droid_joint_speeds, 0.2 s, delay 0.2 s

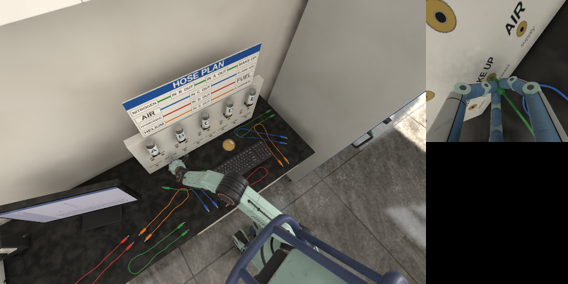R joints -27 51 84 -113 25 -50, 685 262 72, 77 0 -63, -63 -1 -77, 7, tips 0 -8 141, 12 5 144, -13 5 144. Torso joints 268. Base. Camera 166 309 1216, 39 -26 -89, -54 -84 1

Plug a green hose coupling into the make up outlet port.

[-0.02, -0.04, 0.09, -0.07, 0.04, 0.10, 0.93, 0.000, 0.000, 0.000, 0.011, 0.004, 0.000, -0.011, 0.004, 0.000, 0.000, 0.000, 0.000, 0.00]
